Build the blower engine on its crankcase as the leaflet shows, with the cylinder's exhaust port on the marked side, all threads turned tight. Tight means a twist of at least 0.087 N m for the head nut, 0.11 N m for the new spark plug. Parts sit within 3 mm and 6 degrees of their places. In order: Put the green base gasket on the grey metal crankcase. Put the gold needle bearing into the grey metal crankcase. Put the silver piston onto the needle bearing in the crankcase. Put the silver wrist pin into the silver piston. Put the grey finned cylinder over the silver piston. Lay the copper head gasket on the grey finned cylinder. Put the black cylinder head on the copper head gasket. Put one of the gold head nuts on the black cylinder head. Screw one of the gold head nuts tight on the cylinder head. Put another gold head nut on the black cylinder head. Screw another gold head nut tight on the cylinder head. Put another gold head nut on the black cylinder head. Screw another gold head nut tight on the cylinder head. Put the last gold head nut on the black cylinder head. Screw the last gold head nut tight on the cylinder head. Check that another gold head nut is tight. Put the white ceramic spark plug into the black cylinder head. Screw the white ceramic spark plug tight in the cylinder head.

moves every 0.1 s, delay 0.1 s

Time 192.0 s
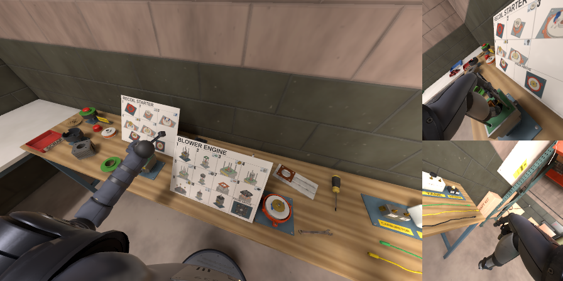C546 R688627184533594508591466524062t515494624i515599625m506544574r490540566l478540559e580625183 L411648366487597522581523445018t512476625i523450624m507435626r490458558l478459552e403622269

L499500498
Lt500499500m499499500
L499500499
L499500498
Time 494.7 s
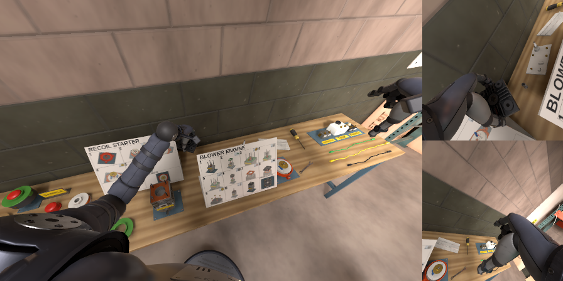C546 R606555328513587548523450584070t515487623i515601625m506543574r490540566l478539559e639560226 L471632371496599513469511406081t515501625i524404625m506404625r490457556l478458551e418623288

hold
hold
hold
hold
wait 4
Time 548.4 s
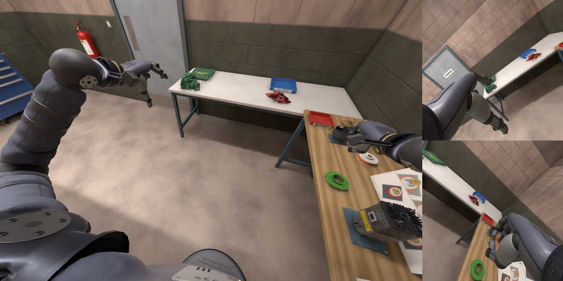C546 R618590332518592534531462587001t518534606i519555607m506545563r490543556l478542551e638567223 L453560365517588544469547417096t515513623i524394624m506394626r490460566l478461560e383579294

B500500423
R500500500500501500500 B500500424
Rt500505498i501496498 B500500428
R499499499 B500500433
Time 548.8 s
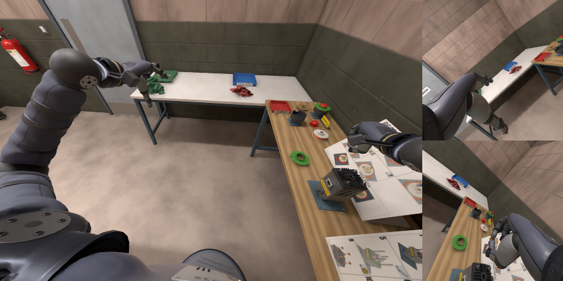C546 R618590332518593534532462587001t518534606i519555607m506545563r490543556l478542551e638567223 L453560365517588544469547417096t515513623i524394624m506394626r490460566l478461560e382579294

B500500440
B500500449
R499500501 B500500458
B500500468
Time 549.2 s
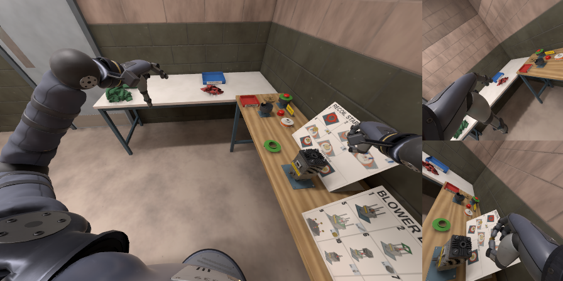C546 R618590332518592534532462587000t518535606i520555608m506545563r490543556l478542551e638567223 L453560365516588544469547417096t515513623i524394624m506394626r490460566l478461560e382579294

R498499501 L498500500 B500500479
B500500491
R498499501 L498500500
L498500500
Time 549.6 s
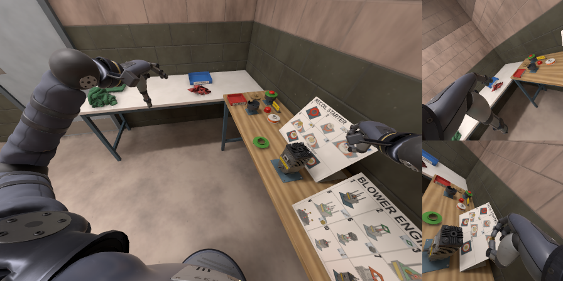C546 R618590333518592534532462587000t518535606i520555608m506545563r490543556l478542551e638567224 L453560365516588544469547417096t515513623i524394624m506394626r490460566l478461560e382579294

hold
R501500500500499500500 L500500499
hold
hold
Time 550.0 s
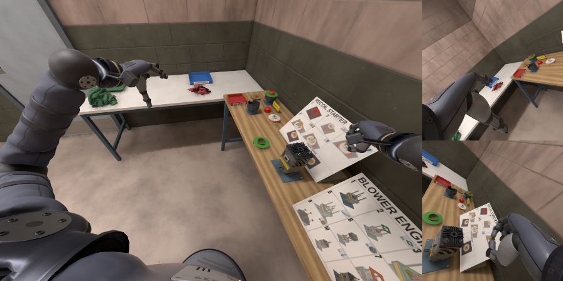C546 R618590333518592534532462587000t518535606i520555608m506545563r490543556l478542551e638567224 L453560365517588544469547417096t515513623i524394624m506394626r490460566l478461560e382579294

hold
hold
R499507509498501501500
R499516519495502503500
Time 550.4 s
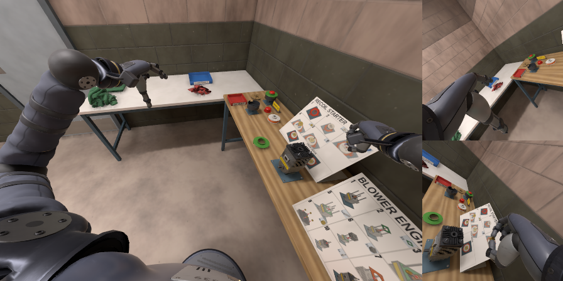C546 R618590333518593533532463587000t518535606i520555608m506545563r490543556l478542551e638567224 L453560365517588544469547417096t515513623i524394624m506394626r490460566l478461560e382579294

R498526530492503505500
R498533539491505506500
R498537544490505506500
R497539546489505507500
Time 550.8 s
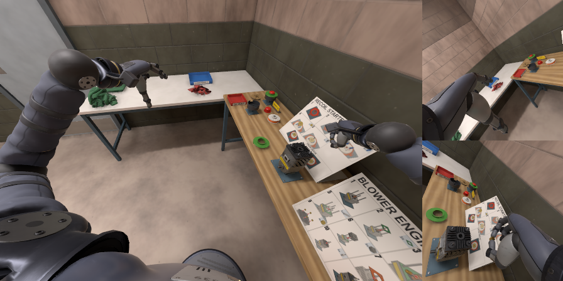C546 R617603347511597521539476589000t518535606i520555608m506545563r490543556l478542551e635574239 L453560365517588544469547417096t515513623i524394624m506394626r490460566l478461560e382579294

R497538545489505507500
R497537541490505506500
R498531532492504504500e476504537
R499526521495503503500
